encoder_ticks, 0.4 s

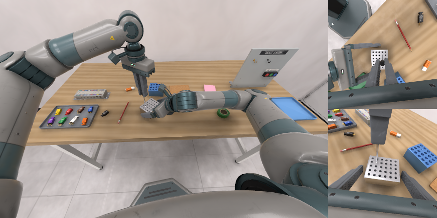R joints 65 37 -76 139 -144 76 -123, 539 -21 34, 56 48 -67, 65 -76 0, 121. L joints 93 17 -75 102 -83 105 -135, 543 11 146, 0 0 -100, 67 74 0, 14. Torso joints 571. Camera 132 -15 493, 64 -12 -76, -18 -98 0
2785,2475,1183,3625,404,2913,645,121,3109,2241,1192,3212,1099,3238,510,14,571

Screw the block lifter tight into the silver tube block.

2785,2474,1183,3625,404,2913,644,121,3098,2236,1205,3210,1091,3252,181,8,571
